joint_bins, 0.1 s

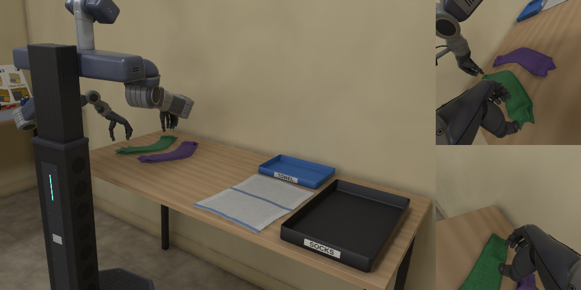R joints -8 71 -74 45 38 -59 49, 652 98 79, 3 1 -100, 98 19 3, 42, tips 15 19 124, 21 75 125, 4 76 125, -12 73 122, -28 77 110. L joints 87 50 -99 121 58 -65 -9, 385 183 77, 1 -2 -100, -75 67 -2, 52, tips 15 -13 124, 21 -80 125, 4 -80 125, -13 -81 122, -27 -82 109. Torso joints 571. Base. Camera -1000 -1082 661, 84 44 -32, 47 -88 3

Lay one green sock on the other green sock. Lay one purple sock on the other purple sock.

138 123 123 155 119 113 147 136 128 128 128 128 128 128 128 128 128 128 128 128 128 129 127 127 130 130 127 133 127 125 139 128 128 128 128 128 128 128 128 128 128 128 128 128 128 128 127 128 128 128
